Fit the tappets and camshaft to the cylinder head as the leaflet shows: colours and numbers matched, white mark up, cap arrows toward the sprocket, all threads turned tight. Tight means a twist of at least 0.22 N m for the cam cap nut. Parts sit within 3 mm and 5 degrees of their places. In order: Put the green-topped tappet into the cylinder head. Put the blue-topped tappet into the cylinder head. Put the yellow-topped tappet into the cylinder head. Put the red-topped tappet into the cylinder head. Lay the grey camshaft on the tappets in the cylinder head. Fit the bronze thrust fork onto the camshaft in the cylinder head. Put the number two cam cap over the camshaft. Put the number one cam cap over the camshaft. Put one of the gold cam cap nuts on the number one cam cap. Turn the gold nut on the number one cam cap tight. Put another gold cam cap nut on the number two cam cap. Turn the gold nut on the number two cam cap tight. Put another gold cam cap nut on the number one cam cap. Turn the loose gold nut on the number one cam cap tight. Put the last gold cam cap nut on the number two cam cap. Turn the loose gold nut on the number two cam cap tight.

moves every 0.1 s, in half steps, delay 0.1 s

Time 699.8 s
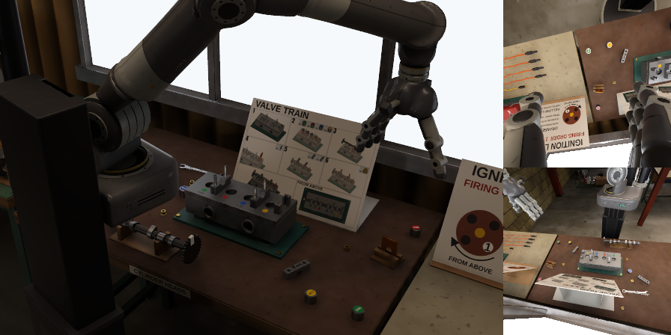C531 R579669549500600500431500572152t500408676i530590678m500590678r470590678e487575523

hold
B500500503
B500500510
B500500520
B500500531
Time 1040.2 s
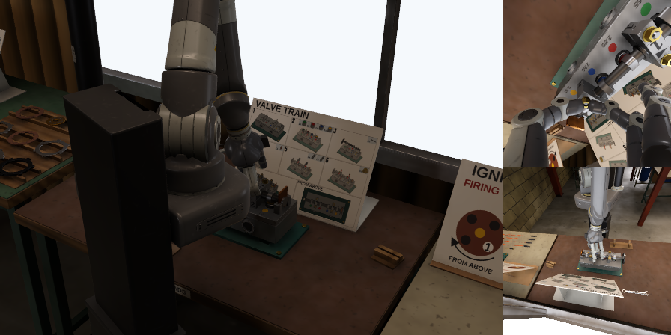C531 R500731615522597511492490599007t500482658i530598676m500512660r470600675e473568588

Rt500496500i500510494m500507500r500509495
Rt500498500i500516490m500505500r500517489
Ri500516490r500518488
Ri500516489r500514489
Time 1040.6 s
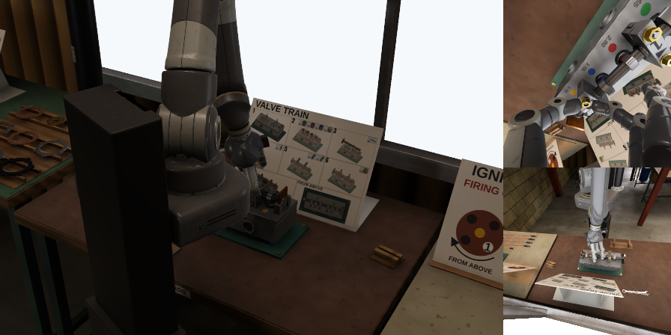C531 R500731615522597511492490599017t500479658i530608669m500518660r470610668e473568588

Ri500513490r500509492
Rr500507494
Ri500505496
R500500500501500503500
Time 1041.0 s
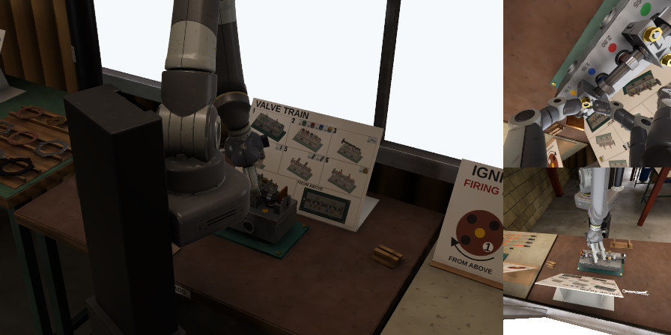C531 R500731615522597511492490599017t500478658i530623658m500519660r470623658e473568588

R501502498502498511500i500501499
R504502498503498517500
R504500498505500518500
R501500498505498518500
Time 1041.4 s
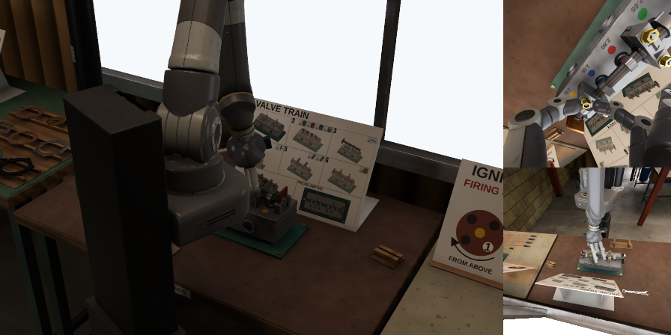C531 R501731614514598513493488599017t500478658i530624657m500519660r470625657e484567584

R501500498505498518500
R503500499506498519500
R503500499506500516500
hold
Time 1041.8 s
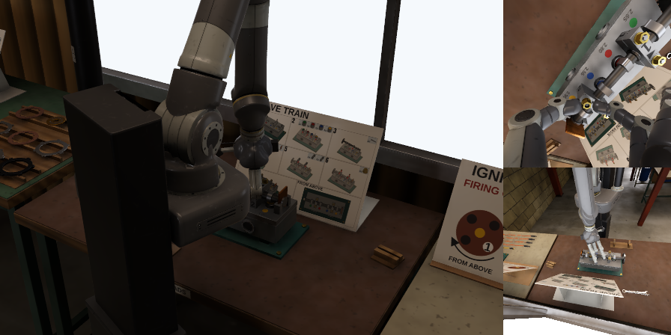C531 R501731614500598517493483598017t500478658i530625657m500519660r470624657e499568577

hold
hold
hold
hold
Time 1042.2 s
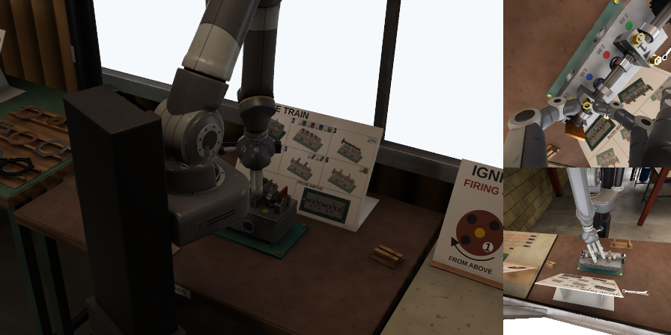C531 R500731614499598518494482598017t500478658i530625657m500519660r470624657e500568577

hold
hold
hold
R500498500
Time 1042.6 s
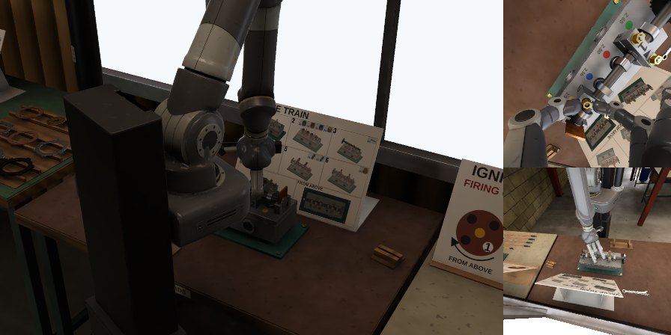C531 R500731614499598518494482598017t500478658i530625657m500519660r470624657e500568577

hold
hold
hold
R502500501500504500500t500503500m500497500
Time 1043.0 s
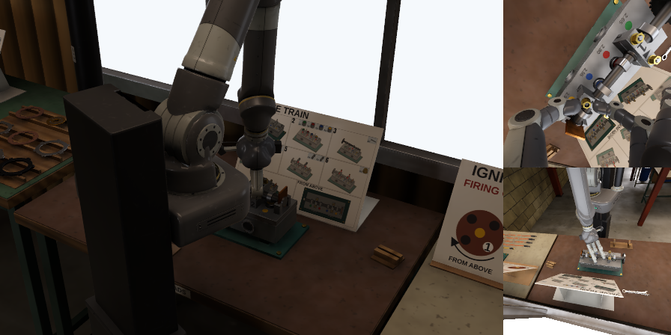C531 R500731614499598518494482598017t500478658i530625657m500519660r470624657e500568577

R501502503500508500500t500505500m500495500
Rt500505500m500495500
R500500500500498500500t500504500m500495500
R500500500500498500500t500498500m500495500
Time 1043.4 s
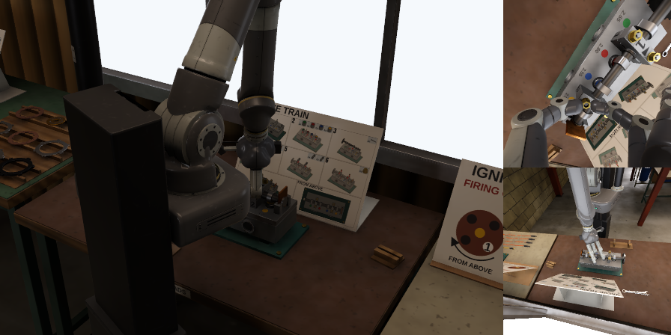C531 R500731614500598518497482598008t500482658i530625657m500514660r470624657e500568577

R500500500500502500500t500498500m500495500
R500500500500508500500t500501499m500498498
R500500500500518500500t500504498i500496504m500496497r500498502
R501500498500554500500i500493506r500495504e491500506
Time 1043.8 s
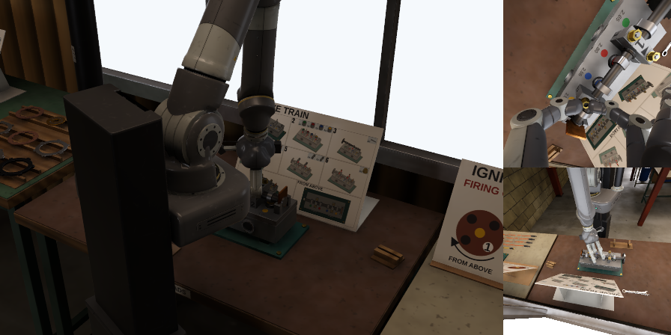C531 R500731615500598518501482598007t500481658i530624657m500512660r470624657e500568577

R500500500500588500500i500493506m500495498r500494505e483500510
R500500500500602500500t500504498i500494505r500494505e480500515
R500500500502606501500i500493505m500494497r500492506
R500502500502606501500t500505498i500493505m500493497r500492506e486506517
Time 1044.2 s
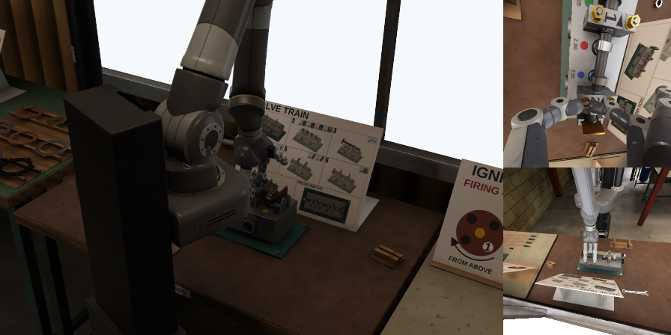C531 R501731614512598513569482570006t500482658i530616664m500512660r470617664e497568579

R500502500499604502500t500506497i500493505m500492496r500492506
R500500500499604502500i500492505r500492505
R502500501500604500500i500492505r500493504
R502502501500604500500
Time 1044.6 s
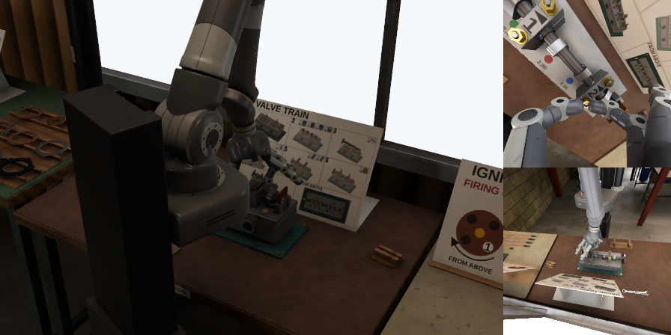C531 R501731614517599502598483508006t500483658i530608670m500512660r470607670e495569583

R502502501500596500500i500494503r500494503
R502502501500560500500r500494503
Ri500495502r500493503
Ri500495502r500494503
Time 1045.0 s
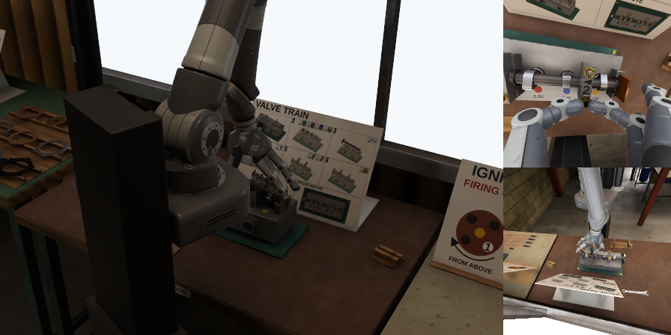C531 R501731614515598492587483453006t500483658i530600674m500512660r470600674e497571584

hold
R502500501500498500500t500504498m500494497r500498501
R502500501500500500500t500501499i500501500m500498499r500501499
R502502501500494500500t500499500i500502499m500501500r500502499e508502498
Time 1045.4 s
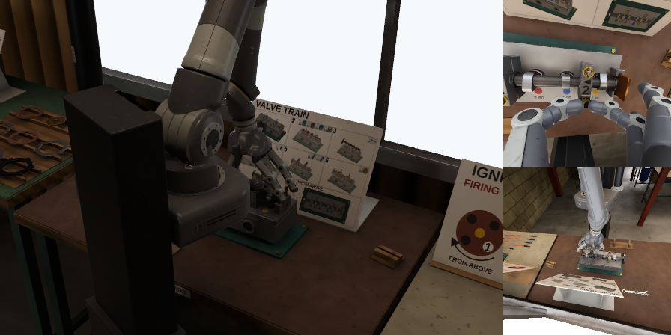C531 R501731614515598492586483453006t500482658i530597675m500512660r470596676e497571584

R502502501500454500500t500498500m500502500e503498495
R500502500502410501500t500496500m500504500
R498500499500390500500t500496500m500504500
R498498499501388498500t500496500
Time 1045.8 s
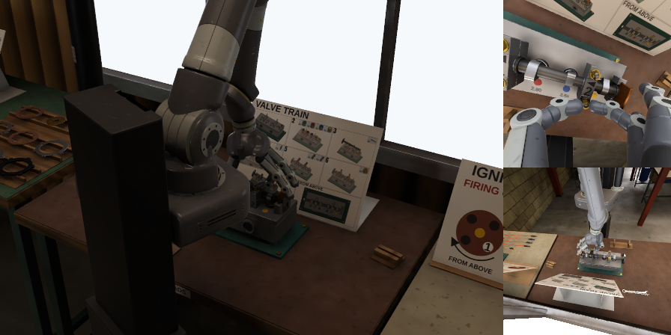C531 R501732614517599500598483495011t500480658i530598674m500514660r470598675e496570583

R500500500501388498500t500499500i500510495m500503500r500510494
R501500498500388500500t500501500i500518489r500517490e505492486
R501500498500388500500i500519488r500516490
R503498499500390500500i500515489r500514490
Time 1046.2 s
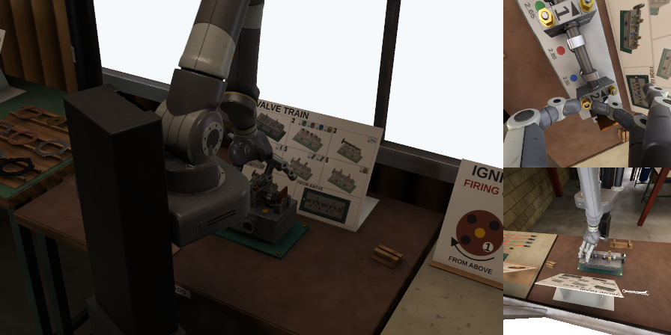C531 R501732614510598514559482579016t500479658i530614666m500518660r470612667e496568580

R500500500500390500500i500510492r500511491
R500500500500398500500r500509493
R501500498500438500500
R501500498502480501500i500502498
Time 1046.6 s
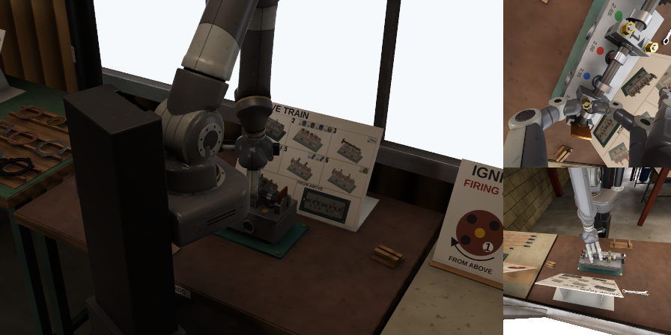C531 R500732614499598517494483598015t500479658i530623658m500518660r470624657e500568577

R499500502
R502500501500502500500
hold
hold
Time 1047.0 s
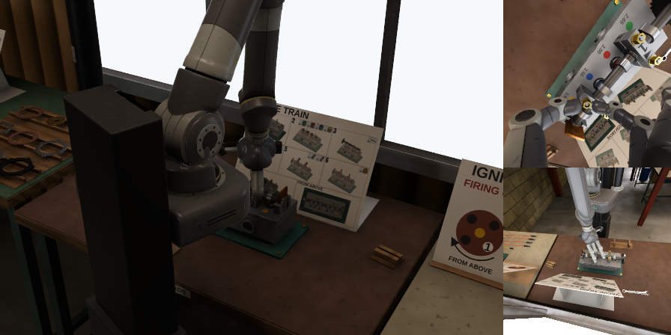C531 R500732614499598518493482598015t500479658i530624657m500518660r470624657e501568576

R500498500500506500500t500504500m500496500
R500498500500510500500t500505500m500495500
Rm500495500
R500500500500498500500t500504500m500495500
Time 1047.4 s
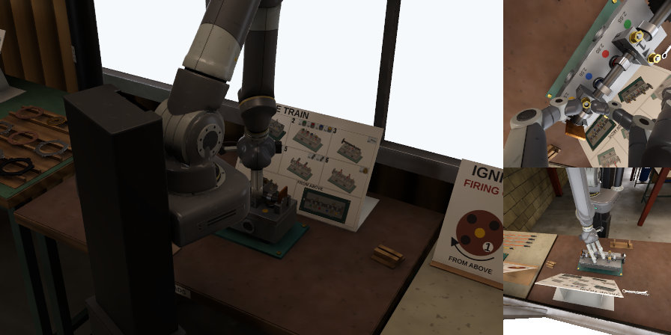C531 R500731614499598518497482598009t500482658i530624657m500514660r470624657e500568577

R500500500500498500500t500499500m500495500
R499500502500502500500t500499500m500499500
R500500500500508500500t500502498i500498502m500496497r500498502
R500502500500518500500i500495505r500494505
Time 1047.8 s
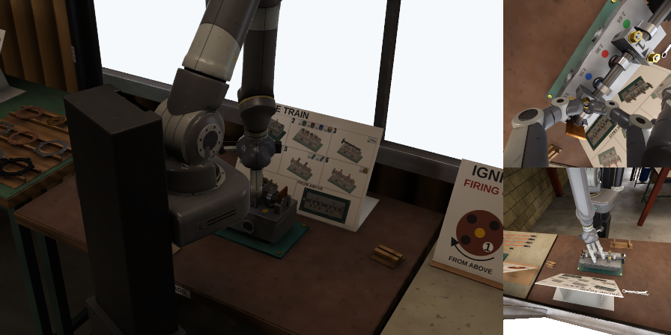C531 R500731615500598518499482598006t500482658i530624657m500512660r470624657e500568576

R500502500500554500500t500504498i500493506m500495497r500493506e482500512
R500500500500588500500i500492506r500493506
R500500500500602500500t500505498i500493506m500493497r500492506
R502500501500602500500i500492506r500493505
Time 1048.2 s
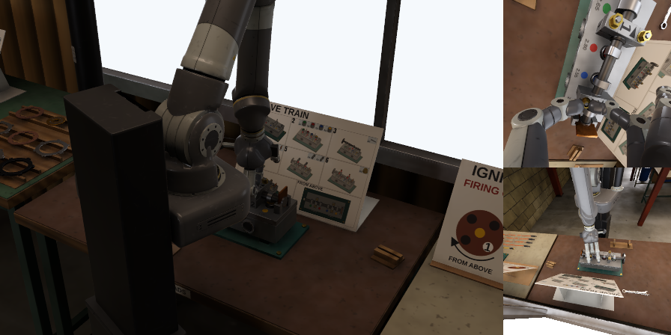C531 R501731614508598516544482588006t500483658i530616664m500512660r470617663e495567579

R502500501499602502500i500492505m500492496r500495504
R502500501499604502500t500506497i500493505m500491495r500493504
R502500501500606500500i500493504r500493504e509510511
R502500501500604500500i500492505r500495503
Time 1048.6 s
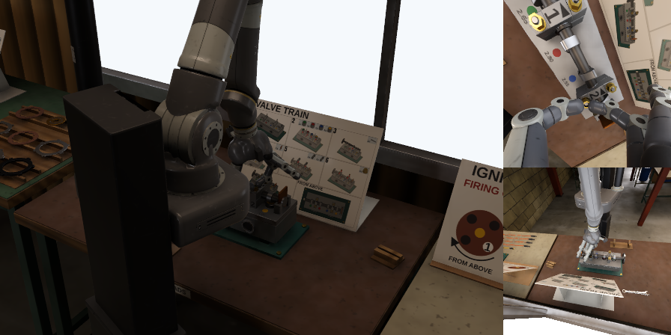C531 R501731614516599505594483529006t500483658i530608670m500512660r470608670e494569583

R501500498500604500500i500495503r500493504
R501500498500600500500i500495503r500493504
R501500498500564500500
R501500498500522500500
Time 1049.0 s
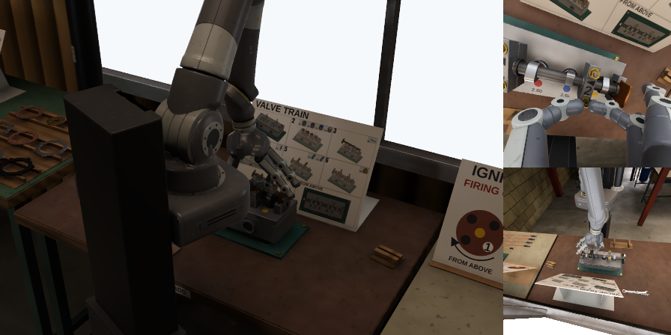C531 R501731614515598492587483454006t500483658i530601674m500512660r470600674e496571585

hold
hold
R501500498500498500500t500503499m500495498r500499500
R501500498500494500500t500501500m500499500r500501500
R500500500500454500500t500499500m500501500r500501500e501496496
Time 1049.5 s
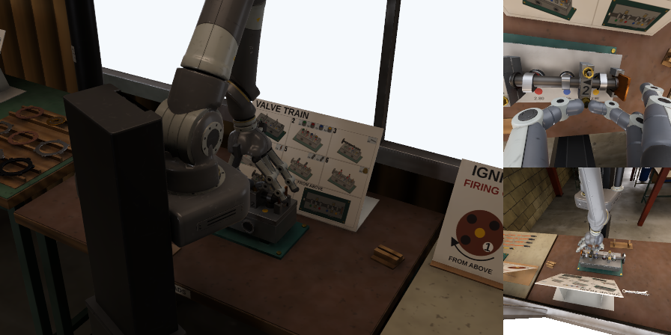C531 R501731614515599492587483454006t500483658i530600675m500512660r470599675e496571585

R500502500500410500500t500497500m500503500
R500502500500390500500t500495500m500505500r500499500
R500500500500388500500m500504500
R498500499502392501500
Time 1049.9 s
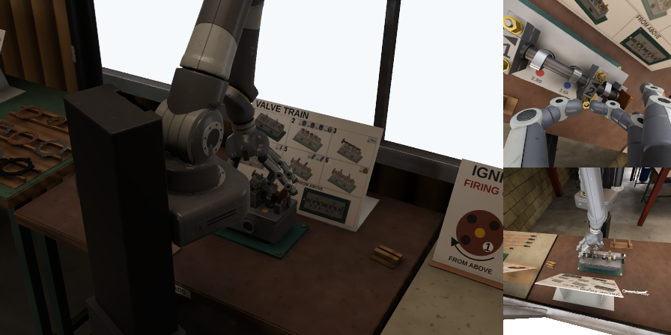C531 R501732614517599504595483526014t500479658i530600675m500516660r470599675e493569583

R501498498502396501500t500501500i500511493m500502500r500512493
R501498498501398498500i500518488r500516490
R500500500501400498500i500519487r500516490
R500500500500396500500i500514490r500514489
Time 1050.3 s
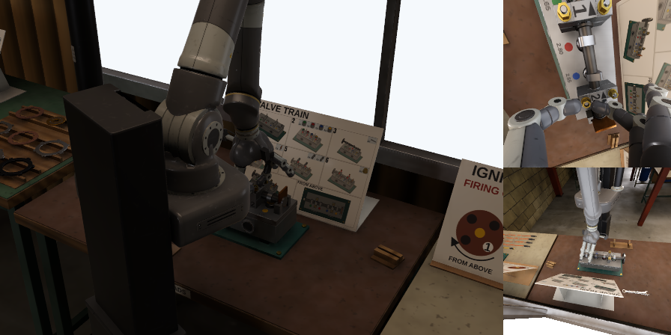C531 R500731614510598514556482581015t500479658i530612667m500518660r470611668e496568580

R501500498500392500500i500508493r500511491
R500500500500420500500i500504496
R500500500500466500500i500504497
Rr500502498
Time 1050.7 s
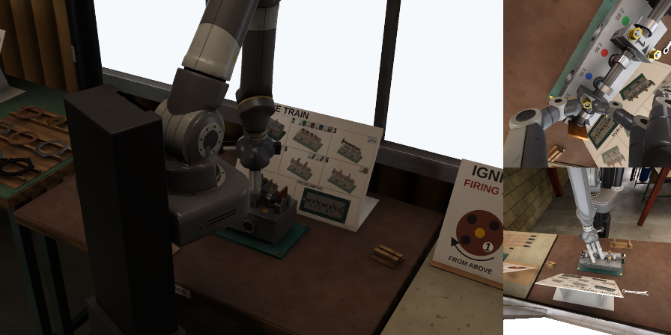C531 R500732614499598517494483598015t500480658i530619662m500518660r470623658e500568577

hold
Rt500501500i500502498m500499500
R502500501502494501500t500505500m500495500
R502500501502486501500
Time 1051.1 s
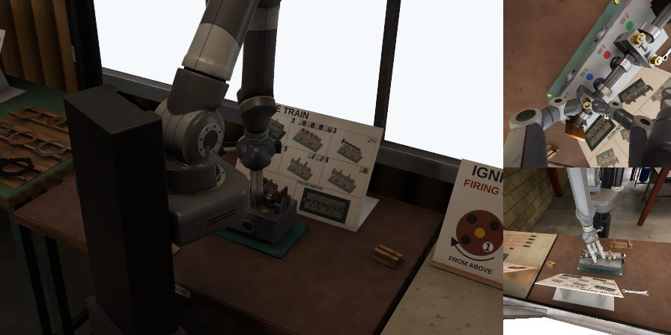C531 R500732614499598518491482598012t500481658i530625657m500517660r470624657e501568577

R503498499499490502500t500505500m500495500
R502498501t500499500m500495500
R499500502500504500500t500500499i500499501m500497498r500500501
R499502502500506500500t500502498i500495504m500496497r500496504
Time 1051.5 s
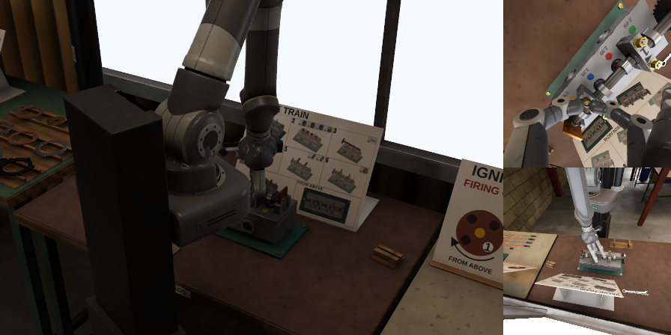C531 R500731614497598517487482598006t500483659i530625657m500512661r470624657e500568577

R500502500500508500500i500493506r500494505
R500500500500512500500t500504498i500492506m500496498r500493506
R500500500500538500500i500492506m500495498r500492506
R500500500500578500500t500505498i500492506m500494497r500492506e479498510
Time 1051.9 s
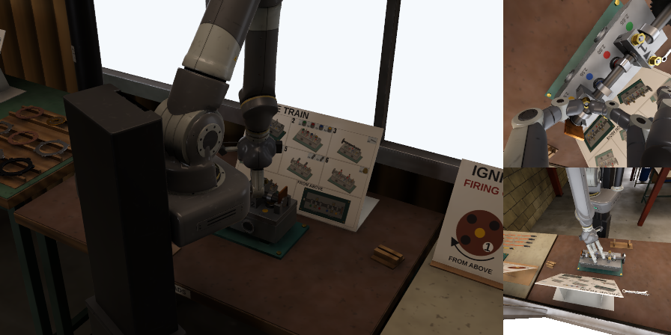C531 R501731614500598518503482598006t500483658i530616664m500512660r470617663e500568577

R500500500500600500500i500492505m500493497r500492506
R502500501500600500500t500506497i500492505m500492496r500492505
R502500501500596500500i500492505r500492505
R502500501500596500500i500492505r500492505
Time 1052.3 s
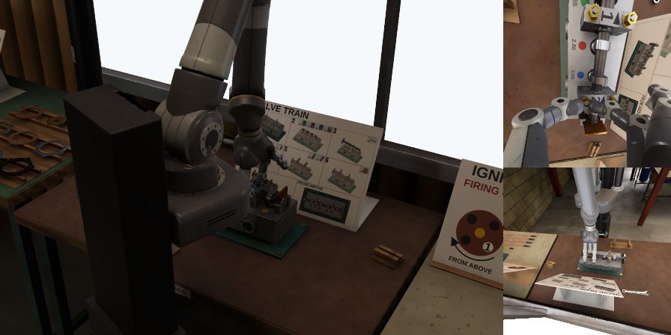C531 R501731614511598514563483575006t500483658i530608669m500512660r470608669e494568580

R502500501500596500500i500492505r500492505
R502500501499600502500i500492504r500493504
R502500501499606502500
R503500499500610500500
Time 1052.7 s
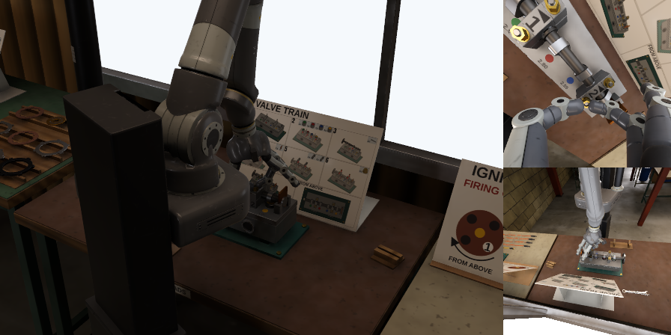C531 R501731614517599502598483510006t500483658i530598675m500512660r470600675e495569583

R503500499500602500500i500497501r500498501
R503500499500562500500
R503500499500520500500
hold
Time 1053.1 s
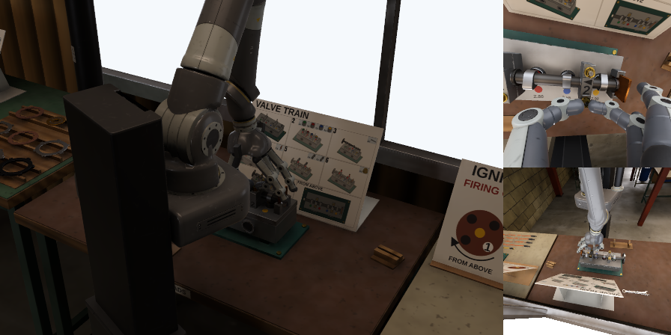C531 R501731614515599492587483453006t500483658i530594676m500512660r470598676e496571585

hold
R503500499500500500500t500503498m500496498
R503500499500496500500t500501500m500499500
R503500499500456500500t500498500m500502500
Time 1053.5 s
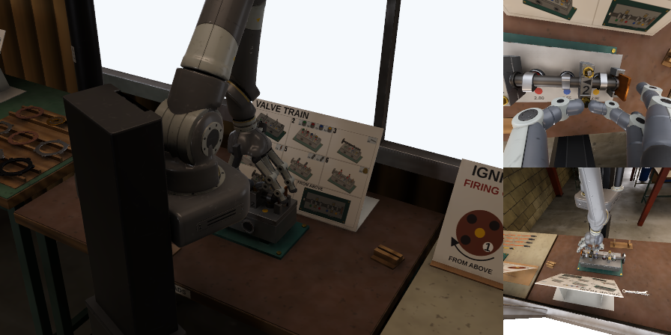C531 R501731614515599493589483458006t500483658i530594676m500512660r470598676e496571585

R502502501500410500500t500497500m500503500
R501502498500390500500t500496500m500505500e487490491
R499500497500388500500t500496500
R501500498502392501500
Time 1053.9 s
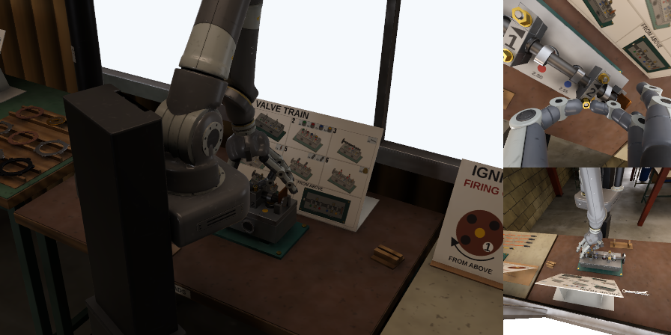C531 R501732614516599506592483536015t500479658i530594676m500517660r470598676e493569583

R500498500503400499500t500500499i500514493m500502500r500513492
R498498499501404498500t500501500i500517491r500516490
R498500499500404500500i500521488r500516490
R503500499500400500500i500517488r500515489
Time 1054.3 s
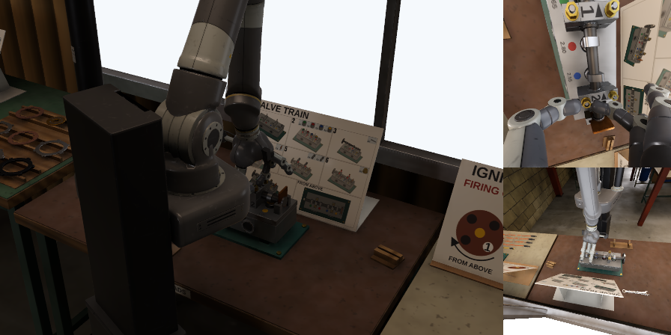C531 R500732614507598516542483589016t500479658i530615665m500518660r470614666e495568580

R503500499500394500500t500501500i500512490r500512491
R500500500500412500500r500509493
R500500500500456500500
Ri500509492
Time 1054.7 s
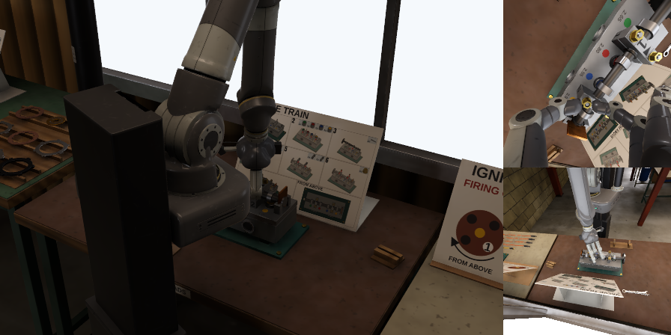C531 R500732614499599517493483598015t500480658i530618663m500518660r470624657e500568577

Ri500509492
Ri500505496
R499500502502500501500t500505500i500502498m500495500
R499500502502496501500
